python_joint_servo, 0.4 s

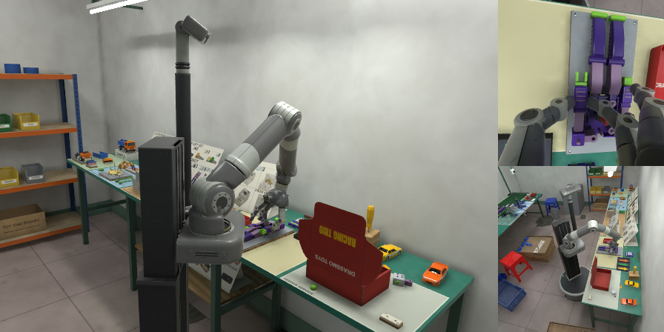R joints -36 47 33 98 -34 60 -76, 274 474 874, -23 -8 -97, -69 72 10, 18, tips 0 -23 175, 30 94 176, 0 19 177, -30 95 177. Torso joints 776. Base. Camera 200 -1150 1558, -2 97 -24, 100 3 3
arm.servo_j([-0.632, 0.829, 0.575, 1.718, -0.596, 1.056, -1.326])
arm.gripper.move(0.018)
arm.move_thumb(0.000, -0.023, 0.175)
arm.move_index(0.030, 0.094, 0.176)
arm.move_middle(0.000, 0.019, 0.177)
arm.move_ring(-0.030, 0.095, 0.177)
torso.move(0.776)
base.move(0.000, 0.000, 0.000)

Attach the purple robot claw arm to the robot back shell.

arm.servo_j([-0.639, 0.852, 0.566, 1.716, -0.600, 1.029, -1.312])
arm.gripper.move(0.003)
arm.move_thumb(0.000, 0.000, 0.165)
arm.move_middle(0.000, -0.014, 0.161)
arm.move_ring(-0.030, 0.094, 0.177)
